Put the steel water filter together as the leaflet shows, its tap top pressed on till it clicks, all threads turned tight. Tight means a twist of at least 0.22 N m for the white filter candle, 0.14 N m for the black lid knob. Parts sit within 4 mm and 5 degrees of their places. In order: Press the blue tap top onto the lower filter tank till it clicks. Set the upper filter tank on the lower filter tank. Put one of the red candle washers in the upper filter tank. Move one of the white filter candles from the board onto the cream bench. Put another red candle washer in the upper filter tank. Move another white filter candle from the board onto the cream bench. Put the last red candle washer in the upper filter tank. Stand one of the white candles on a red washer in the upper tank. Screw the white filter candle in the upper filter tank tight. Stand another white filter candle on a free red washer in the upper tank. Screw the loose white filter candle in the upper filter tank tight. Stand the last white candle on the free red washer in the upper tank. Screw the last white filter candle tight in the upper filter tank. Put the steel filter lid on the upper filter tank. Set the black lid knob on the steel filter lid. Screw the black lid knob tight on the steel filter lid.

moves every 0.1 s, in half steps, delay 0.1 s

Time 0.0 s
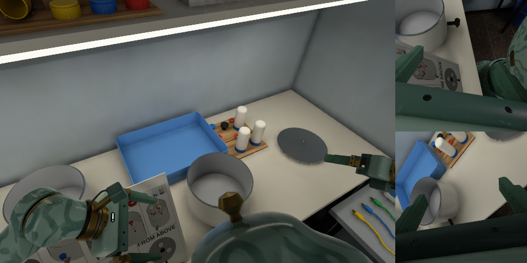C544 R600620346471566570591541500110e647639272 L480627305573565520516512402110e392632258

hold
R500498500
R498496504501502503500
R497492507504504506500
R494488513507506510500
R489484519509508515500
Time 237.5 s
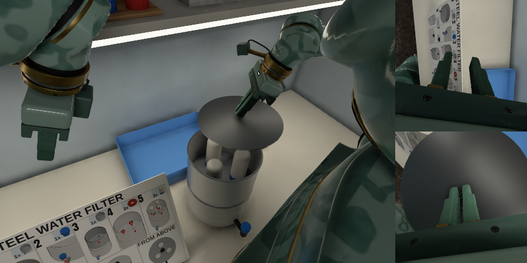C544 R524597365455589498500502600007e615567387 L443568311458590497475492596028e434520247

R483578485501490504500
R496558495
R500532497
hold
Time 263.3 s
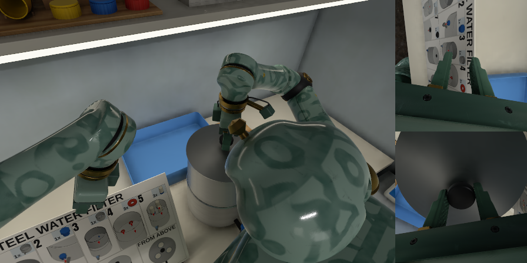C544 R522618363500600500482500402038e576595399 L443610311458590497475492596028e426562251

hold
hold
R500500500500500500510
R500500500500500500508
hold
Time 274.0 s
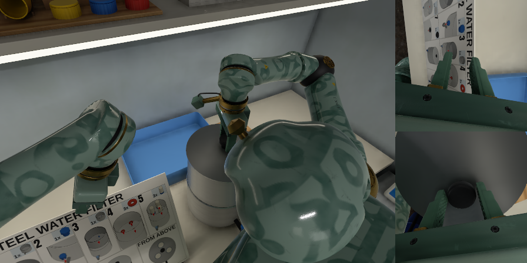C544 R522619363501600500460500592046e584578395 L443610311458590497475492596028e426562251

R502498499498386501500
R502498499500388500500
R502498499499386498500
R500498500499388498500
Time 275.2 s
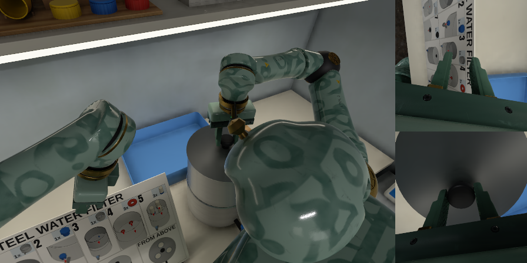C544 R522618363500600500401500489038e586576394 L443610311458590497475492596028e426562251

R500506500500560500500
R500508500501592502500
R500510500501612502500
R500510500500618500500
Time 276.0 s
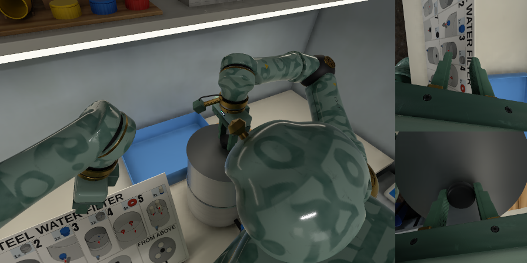C544 R522619363500600500479500598038e584580396 L443610310458590497475492596028e426562251

R502508499500618500500
R502508499500618500500
R502508499500618500500
R500508497502618499500
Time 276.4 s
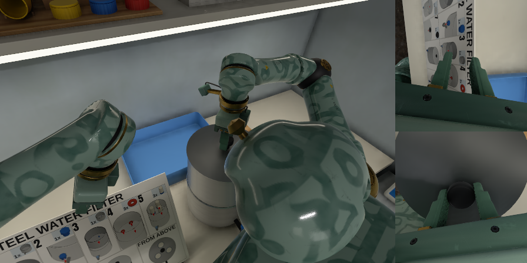C544 R522619363500600500561501579038e583583396 L443610310458590497475492596028e426562251

R499508498500616500500
R499508498500618500500
R499508498500596500500
R499508498500564500500
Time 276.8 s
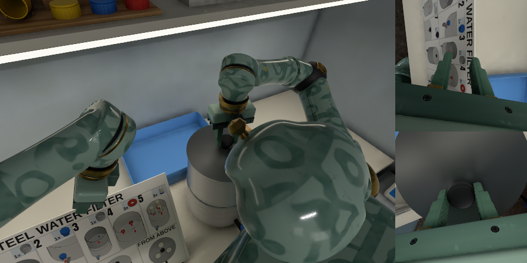C544 R522619363500600500599500511038e582586397 L443610310458590497475492596028e426562251

R499508498500544500500
R499508498500540500500
R499508498500540500500
R499508498500540500500
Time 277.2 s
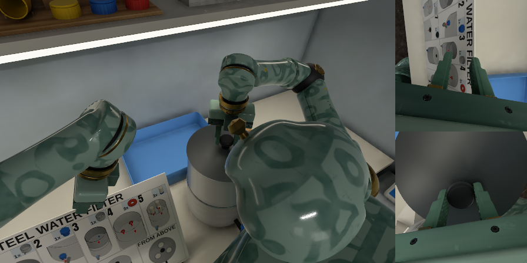C544 R522619363500600500598500479038e581587398 L443610310458590497475492596028e426562251

R499508498500562500500
R499508498501590502500
R499508498501576502500
R499508498500536500500
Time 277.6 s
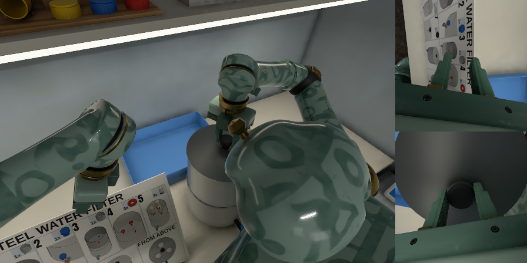C544 R523619363500600500575500434038e580589398 L443610310458590497475492596028e426562251

hold
hold
R499508498500522500500
R499510498500542500500
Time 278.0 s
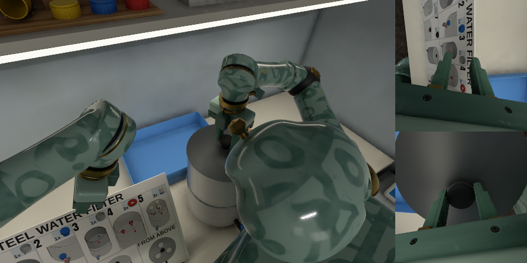C544 R523619363500600500568500427038e579590398 L443610310458590497475492596028e426562251

R499510498500546500500
R499512498498540501500
R499512498498534501500
R499514498500526500500
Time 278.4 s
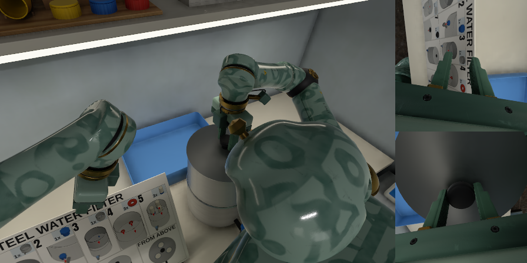C544 R523619363500600500544500410038e579591398 L443610310458590497475492596028e426562251

R499514498500514500500
hold
hold
R499506498499502498500
R499502498
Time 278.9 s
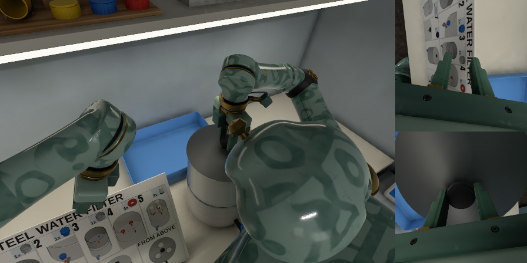C544 R522619363499600501538501408038e578592398 L443610310458590497475492596028e426562251

R499500498
R498500497
R498500497
R498500497
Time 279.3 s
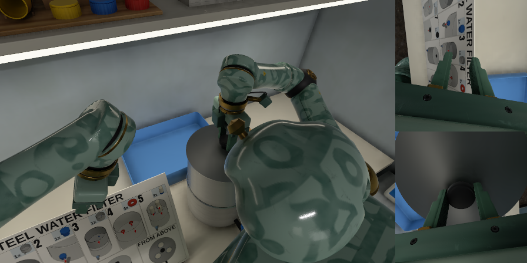C544 R522619363500600501538501407038e578591398 L443610311458590497475492596028e426562251

R496500495
R496500495
hold
R498500497
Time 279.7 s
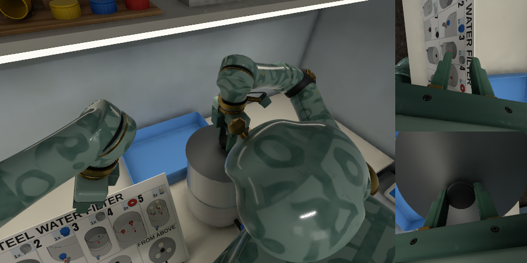C544 R522619363500600501538500407038e577591398 L443610311458590497475492596028e426562251

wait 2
R499500498
R502500499
hold
R503500500
hold
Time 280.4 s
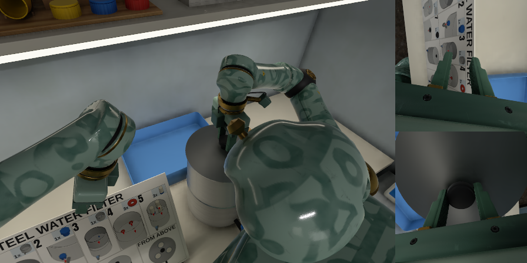C544 R522619363500600500538500407038e578592398 L443610310458591497475492596028e426562251

hold
R502500499
hold
hold
R502500499500500500512
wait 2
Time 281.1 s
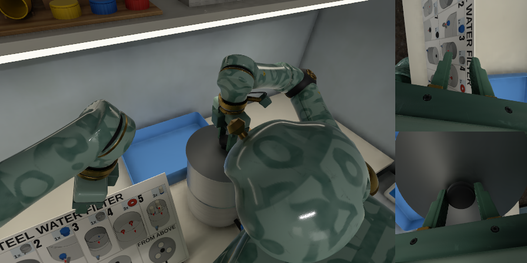C544 R522619363500600501538501407050e578592398 L443610311458590497475492596028e426562251

hold
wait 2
R502470499
R506444495500494500500
R522440483500474500500
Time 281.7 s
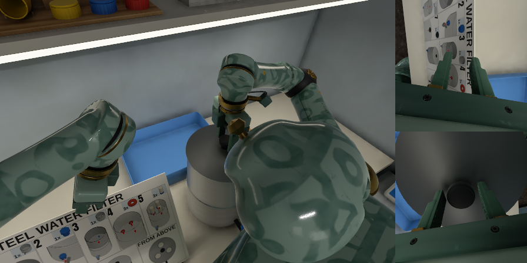C544 R522615363500600500538500408050e578587398 L443610311458590497475492596028e426562251

R541452471499454498500e529454488
R552468466499444498500
R554482462499442498500
R554488462499440498500
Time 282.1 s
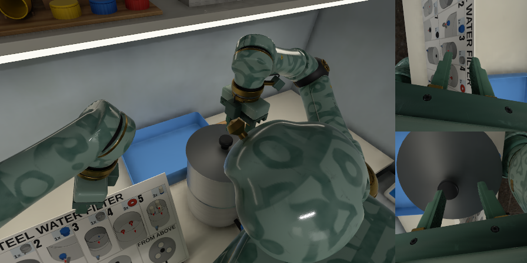C544 R532606355500600500571500429050e584580396 L443610311458590497475492596028e426562251

R554490462499438498500
R552490463499440498500
R552490463499440498500
R552490463499442498500
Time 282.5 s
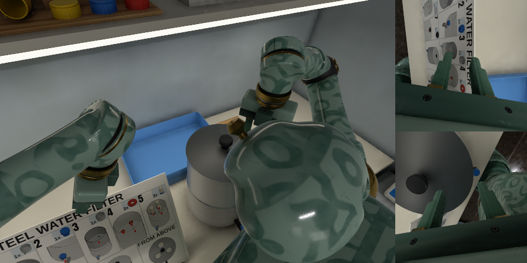C544 R542604348500600500593500463050e588579395 L443610311458591497475492596028e426562251

R551490464499444498500
R541492471499454498500
R528494481499468498500
R514496489499484498500
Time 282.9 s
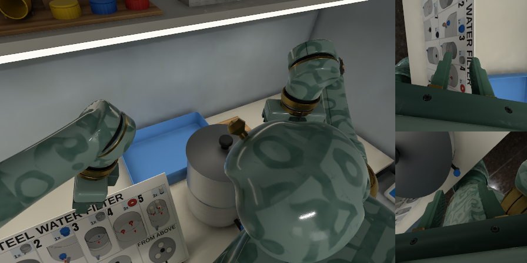C544 R552602342500600500600500499050e590577394 L443610310458591497475492596028e426562251

hold
hold
hold
hold
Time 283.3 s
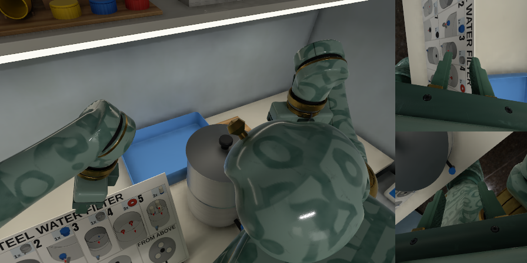C544 R553602341501600500600499504050e590577394 L443610311458590497475492596028e426562251

hold
hold
hold
hold
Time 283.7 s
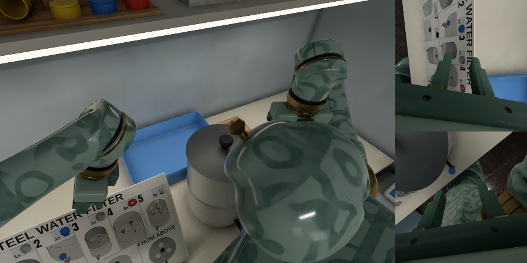C544 R553602341501600500600499504050e590577394 L443610311458590497475492596028e426562251

hold
hold
hold
hold
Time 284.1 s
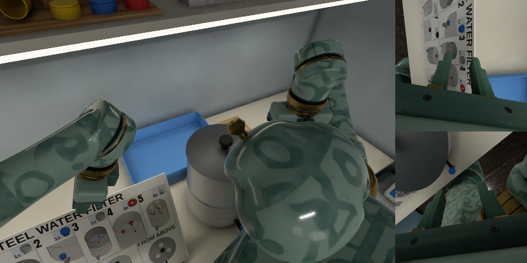C544 R553602341501600500600499504050e590577394 L443610311458590497475492596028e426562251

done
